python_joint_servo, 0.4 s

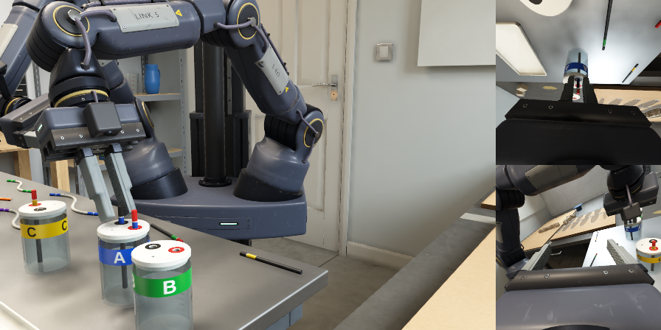R joints -11 23 -40 116 75 90 57, 419 -133 992, 22 97 -9, 91 -24 -34, 110. L joints -38 63 -10 48 -38 79 90, 623 -14 920, 32 38 -87, -76 65 0, 16. Torso joints 407. Camera 1102 178 1067, -98 -8 -19, -8 100 0
right.servo_j([-0.200, 0.396, -0.690, 2.027, 1.309, 1.574, 0.995])
right.gripper.move(0.110)
left.servo_j([-0.666, 1.101, -0.174, 0.831, -0.665, 1.381, 1.564])
left.gripper.move(0.016)
torso.move(0.407)

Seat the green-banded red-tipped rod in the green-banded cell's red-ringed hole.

left.servo_j([-0.667, 1.094, -0.170, 0.801, -0.658, 1.413, 1.542])
left.gripper.move(0.020)
